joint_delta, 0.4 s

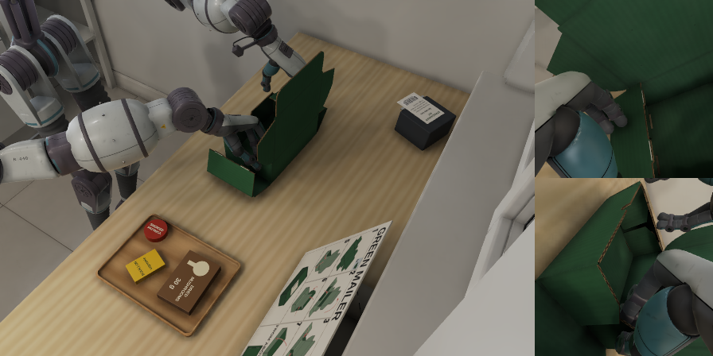R joints 29 30 -47 103 23 -46 -34, 644 -37 55, 58 -17 -80, 29 96 1, 1, tips 16 44 153, 30 65 155, 7 66 153. L joints 25 26 -29 108 7 -88 35, 625 195 105, -8 12 -99, -99 -11 7, 84, tips 21 -5 153, 30 -109 155, 6 -110 154. Torso joints 566. Base. Camera 945 -739 928, -23 59 -78, 92 39 2

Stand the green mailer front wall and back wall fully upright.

R505499499497503499498510t502494500i500509499m500508500 L510494494474523489483503t500500500i507494499m500500500 T498 B500500500
